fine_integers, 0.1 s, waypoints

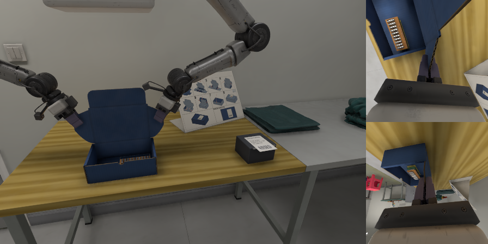R -4 -160 171, 3 50 -87, -100 -1 -4, 2. L 13 150 169, -17 -45 -87, -91 41 -3, 2. Base. Camera 775 89 480, -90 19 -40, 21 98 -1
-441,-15954,17074,-19347,18936,4792,225,1275,15002,16945,14623,-22743,4178,206,0,0,0

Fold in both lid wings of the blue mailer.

-426,-15926,17152,-19425,18892,4810,303,2473,14219,16951,11256,-24389,3200,303,0,1,-3
